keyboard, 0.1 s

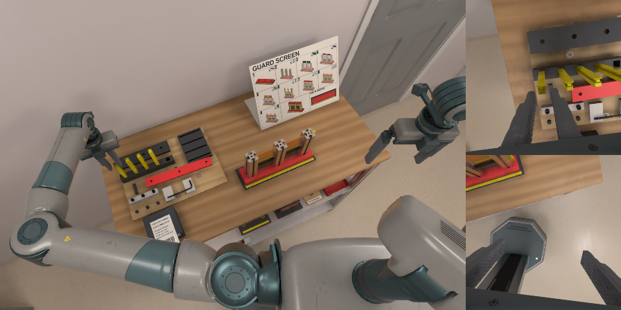R 434 705 352, 0 100 0, 100 0 -1, 128. L -470 918 446, 1 100 -3, 91 1 40, 26. Base. Camera 1084, -3 89 46, 100 3 0

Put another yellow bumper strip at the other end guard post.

L> f8
